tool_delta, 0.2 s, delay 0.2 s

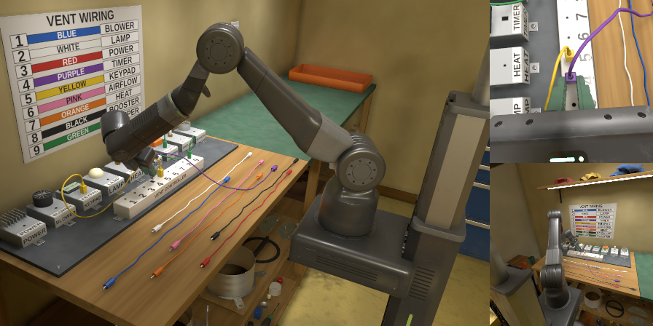R -251 601 1145, 26 81 52, 89 0 -45, 15. Base. Camera 695, 3 43 90, 100 -7 0

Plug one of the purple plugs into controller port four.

R493500511500499500485 B500500500
